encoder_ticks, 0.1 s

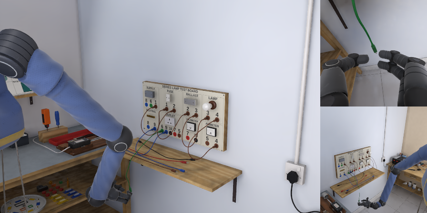R joints 44 25 -121 63 51 -63 -161, 811 -284 613, 87 -33 -37, -44 -85 -28, 22, tips 0 -23 159, 15 22 161, -15 22 160. Torso joints 888. Base. Camera -832 -1059 1577, 92 31 -24, 32 -95 -1
2545,2335,673,2769,2629,1337,221,22,0,-23,159,15,22,161,-15,22,160,888,0,0,2048

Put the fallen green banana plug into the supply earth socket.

2560,2360,694,2789,2559,1376,253,22,0,-23,159,15,22,160,-15,21,160,886,0,0,2048
